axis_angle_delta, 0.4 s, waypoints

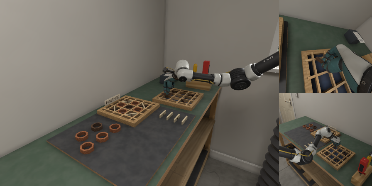R 485 -608 57, 15 5 -99, 19 -98 -2, 1, tips 15 40 124, 21 57 124, 3 55 124, -10 40 66, -21 39 59. Base. Camera 777 415 469, -9 -93 -36, -99 11 -2

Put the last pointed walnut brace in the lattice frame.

position: 0.0 -0.1 -0.3; rotation: -0.65 0.45 -0.61 0.4; gripper: 0.0; thumb: 0.0 1.5 -0.6; index: 0.0 -0.7 -0.3; middle: 0.1 -0.7 -0.3; ring: 0.0 0.0 0.0; little: 0.0 0.0 0.0
base: 0.0 0.0 0.0
